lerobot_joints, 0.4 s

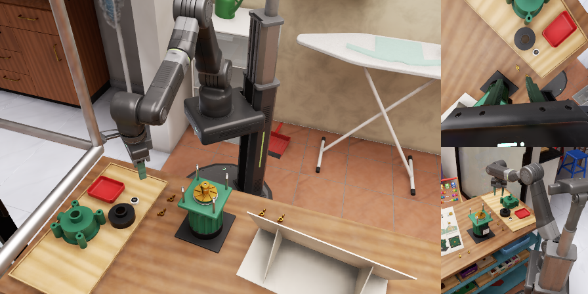R joints -52 42 62 0 76 48, 474 425 261, 0 0 -100, 7 -100 0, 44. Torso joints 483. Base. Camera 553 1203 1037, -29 -68 -67, -92 38 2
{"j1.pos": -52.0, "j2.pos": 41.7, "j3.pos": 61.7, "j4.pos": -0.1, "j5.pos": 76.5, "j6.pos": 48.1, "grip.pos": 40, "t1.pos": 483.1, "forward.pos": 0.0, "left.pos": 0.0, "turn_left.pos": 0.0}

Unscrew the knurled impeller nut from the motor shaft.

{"j1.pos": -61.2, "j2.pos": 39.1, "j3.pos": 65.9, "j4.pos": 0.0, "j5.pos": 74.7, "j6.pos": 72.7, "grip.pos": 40, "t1.pos": 483.1, "forward.pos": 0.0, "left.pos": -0.1, "turn_left.pos": 0.0}
